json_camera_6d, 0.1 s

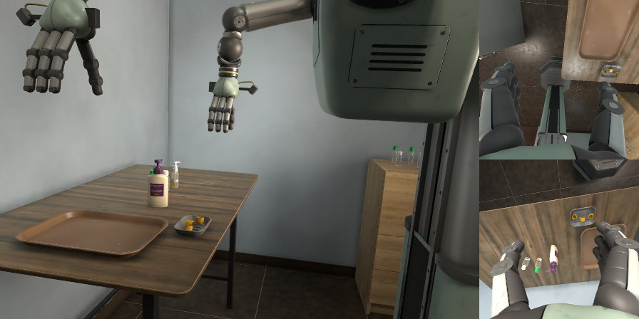R -46 -106 1040, -8 98 16, -24 13 -96, 117, tips 0 -69 146, 23 66 147, 0 66 147, -23 66 147. L -303 -135 605, -5 98 17, 18 -16 97, 126, tips 0 76 145, 23 -74 147, 0 -74 147, -23 -74 147. Camera 384, 5 -98 -17
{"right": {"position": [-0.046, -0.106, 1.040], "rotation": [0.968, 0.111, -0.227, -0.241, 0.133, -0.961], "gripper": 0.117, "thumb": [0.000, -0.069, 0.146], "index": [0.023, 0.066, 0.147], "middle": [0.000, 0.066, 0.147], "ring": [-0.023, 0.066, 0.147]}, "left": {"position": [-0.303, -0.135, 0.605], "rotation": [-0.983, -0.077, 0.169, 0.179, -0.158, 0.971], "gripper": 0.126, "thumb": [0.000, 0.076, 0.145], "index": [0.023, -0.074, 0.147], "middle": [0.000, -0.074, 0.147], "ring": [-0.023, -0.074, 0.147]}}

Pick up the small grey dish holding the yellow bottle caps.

{"right": {"position": [-0.050, -0.087, 1.038], "rotation": [0.927, 0.168, -0.336, -0.353, 0.083, -0.932], "gripper": 0.104, "thumb": [0.000, -0.060, 0.146], "index": [0.023, 0.062, 0.147], "middle": [0.000, 0.062, 0.147], "ring": [-0.023, 0.062, 0.147]}, "left": {"position": [-0.303, -0.135, 0.605], "rotation": [-0.983, -0.078, 0.168, 0.179, -0.159, 0.971], "gripper": 0.126, "thumb": [0.000, 0.076, 0.145], "index": [0.023, -0.074, 0.147], "middle": [0.000, -0.074, 0.147], "ring": [-0.023, -0.074, 0.147]}}
